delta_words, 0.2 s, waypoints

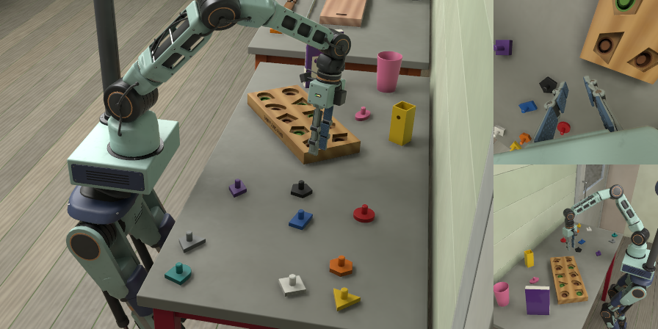R 199 952 1685, -9 99 -10, 55 14 82, 38. Base. Camera 1949, 0 52 86, 100 -1 0

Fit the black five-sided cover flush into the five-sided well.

R left 28 down 4 near 53 tipaway 4 ccw 5 tipright 3 B500500500
